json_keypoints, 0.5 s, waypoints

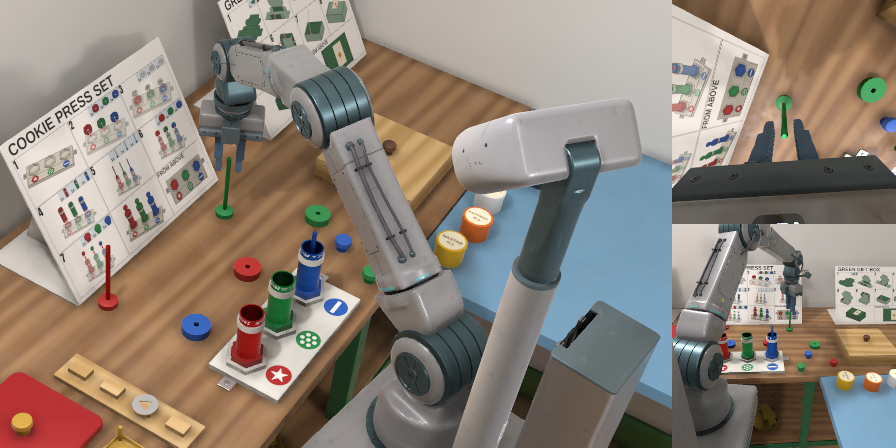R 641 -211 123, 0 -1 -100, -79 -62 1, 24. Base. Camera -344 1019 1367, 39 -65 -65, -78 -61 13
{"arm": {"points": [640.4, -209.5, 243.1, 657.8, -197.3, 122.9, 623.2, -224.5, 123.2]}, "base": [0.0, 0.0, 0.000]}

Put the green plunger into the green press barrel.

{"arm": {"points": [639.9, -209.4, 238.8, 650.6, -202.9, 118.8, 630.1, -218.9, 118.9]}}
